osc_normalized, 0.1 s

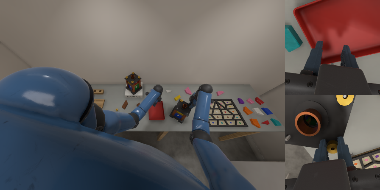R 625 -125 173, 0 0 -100, 96 29 0, 21. L 544 160 71, 0 0 -100, -100 -5 0, 39. Base. Camera 92 36 891, 48 28 -83, 51 -86 0

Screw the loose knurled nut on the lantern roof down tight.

[0.000, 0.000, 0.000, 0.000, 0.000, -0.334, 0.99, 0.000, 0.000, 0.000, 0.000, 0.000, 0.000, 0.18, 0.000, 0.000, 0.000]
